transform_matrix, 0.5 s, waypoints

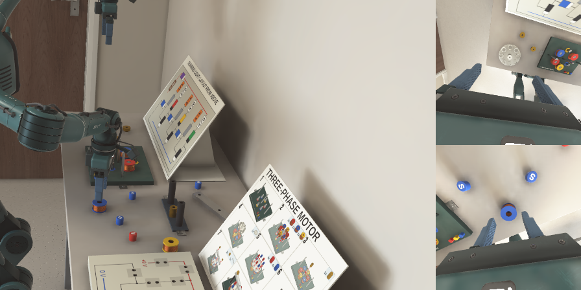R 382 -252 61, -1 1 -100, -27 -96 -1, 56. L 448 348 333, 0 0 -100, 0 -100 0, 110. Base. Camera 188 -1735 896, 30 86 -41, 95 -27 13
right matrix: 0.962 -0.272 -0.009 0.382 -0.272 -0.962 0.008 -0.252 -0.011 -0.005 -1.000 0.061; gripper: 0.056
left matrix: 1.000 0.000 0.000 0.448 0.000 -1.000 0.000 0.348 0.000 0.000 -1.000 0.333; gripper: 0.110
base: 0.000 0.000 0.000

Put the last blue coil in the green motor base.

right matrix: 0.959 -0.285 -0.009 0.382 -0.284 -0.959 0.007 -0.252 -0.011 -0.004 -1.000 0.027
left matrix: 1.000 0.000 -0.001 0.448 0.000 -1.000 0.000 0.348 -0.001 0.000 -1.000 0.332
